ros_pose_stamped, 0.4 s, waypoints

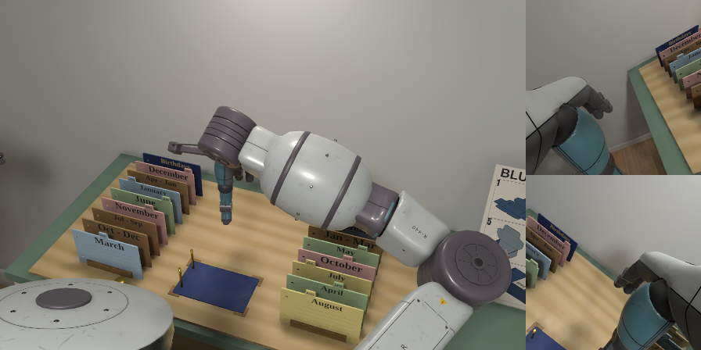R 703 -61 230, 0 0 -100, 100 0 0, 119, tips 21 -14 152, 30 130 154, 6 130 155. L 632 493 242, 0 0 -100, -100 0 0, 119, tips 21 13 152, 30 -130 154, 6 -130 154. Base. Camera -191 -301 985, 78 16 -61, 20 -98 1
right_pose: {position: {x: 0.7035, y: -0.0608, z: 0.2302}, orientation: {x: -0.707, y: -0.707, z: 0.000, w: 0.001}}
right_gripper: {position: 0.1190}
right_thumb: {thumb_x: 0.0212, thumb_y: -0.0135, thumb_z: 0.1519}
right_index: {index_x: 0.0300, index_y: 0.1295, index_z: 0.1536}
right_middle: {middle_x: 0.0057, middle_y: 0.1302, middle_z: 0.1545}
left_pose: {position: {x: 0.6324, y: 0.4928, z: 0.2422}, orientation: {x: 0.707, y: -0.707, z: -0.001, w: 0.000}}
left_gripper: {position: 0.1190}
left_thumb: {thumb_x: 0.0214, thumb_y: 0.0135, thumb_z: 0.1519}
left_index: {index_x: 0.0299, index_y: -0.1296, index_z: 0.1536}
left_middle: {middle_x: 0.0058, middle_y: -0.1301, middle_z: 0.1545}
base: {forward: 0.0000, left: 0.0000, turn_left: 0.000}

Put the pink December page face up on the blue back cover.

right_pose: {position: {x: 0.7027, y: -0.0607, z: 0.2309}, orientation: {x: -0.707, y: -0.707, z: 0.000, w: 0.000}}
left_pose: {position: {x: 0.6316, y: 0.4930, z: 0.2426}, orientation: {x: 0.707, y: -0.707, z: 0.000, w: 0.000}}
base: {forward: 0.0004, left: 0.0605, turn_left: -0.003}
